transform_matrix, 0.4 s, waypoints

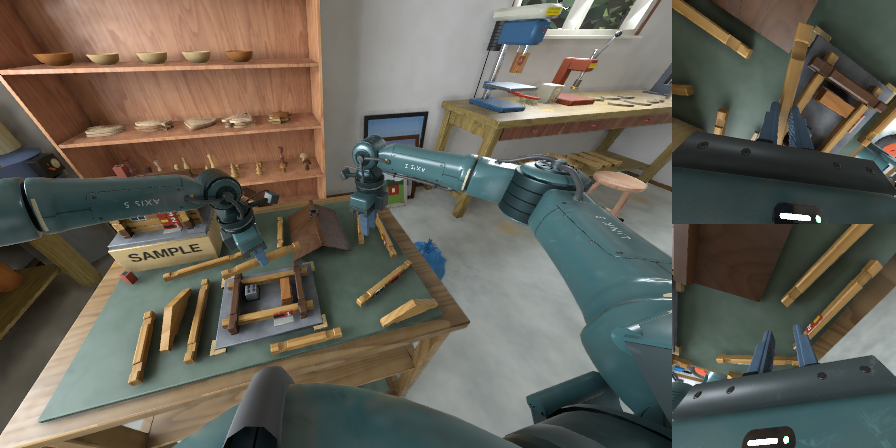R 542 -224 96, -6 -6 -100, 66 -75 0, 27. L 511 62 84, 6 -16 -99, -95 -30 -1, 14. Base. Camera 112 -21 499, 74 -19 -64, -25 -97 0
right matrix: 0.745 0.664 -0.063 0.542 0.662 -0.747 -0.058 -0.224 -0.086 0.002 -0.996 0.096; gripper: 0.027
left matrix: 0.295 -0.954 0.056 0.511 -0.940 -0.300 -0.159 0.062 0.169 -0.005 -0.986 0.084; gripper: 0.014
base: 0.000 0.000 0.000

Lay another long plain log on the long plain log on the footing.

right matrix: 0.909 0.414 -0.047 0.560 0.413 -0.910 -0.023 -0.253 -0.052 0.002 -0.999 0.096
left matrix: 0.103 -0.995 0.016 0.492 -0.981 -0.104 -0.164 0.059 0.165 0.001 -0.986 0.084; gripper: 0.009
